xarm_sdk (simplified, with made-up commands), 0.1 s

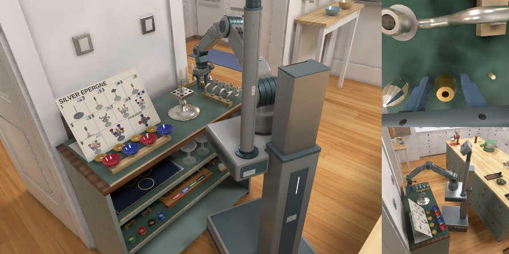R 694 23 33, 0 0 -100, -42 91 0, 48. Base. Camera -857 610 839, 79 -25 -55, -34 -94 -7
arm.set_servo_cartesian([694.2, 22.9, 33.3, -179.8, 0.2, -155.1])
arm.set_gripper_position(370)
base.move(0.0, 0.0, 0.0)

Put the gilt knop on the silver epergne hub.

arm.set_servo_cartesian([693.8, 22.8, 33.9, -179.8, 0.2, -155.1])
arm.set_gripper_position(117)
